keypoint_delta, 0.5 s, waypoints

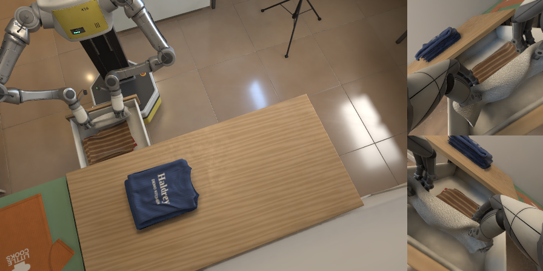R -670 1680 666, 10 100 -1, 42 -5 -91, 9, tips 16 37 134, 25 62 135, 6 64 135, -11 61 131. L -511 1680 727, -7 100 -7, -26 5 97, 12, tips 16 -37 134, 25 -65 136, 7 -65 135, -11 -62 131. Base. Camera 2459, 0 94 33, 100 0 0

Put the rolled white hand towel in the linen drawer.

R499524501503500494497501509t502522492i498490496m500493497r499498499 L499525502505499488499500511t502479493i498512496m500507497r499502499 B500500500
